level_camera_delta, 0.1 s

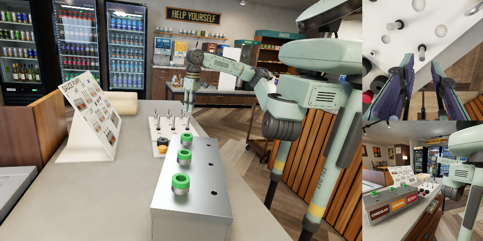R 64 271 959, 0 100 0, 52 0 85, 26. Base. Camera 397, 3 34 94, 100 -8 0

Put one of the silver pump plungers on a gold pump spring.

R499513499 B500500500
